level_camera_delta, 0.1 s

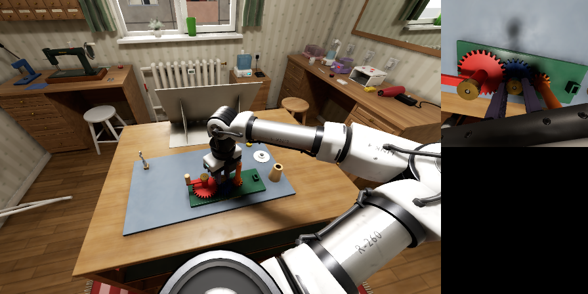R 7 463 330, 0 100 0, 79 0 62, 26. Base. Head 0 44. Camera 542, 0 70 72, 100 0 0

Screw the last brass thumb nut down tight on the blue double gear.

R500499501500552500474 B500500500
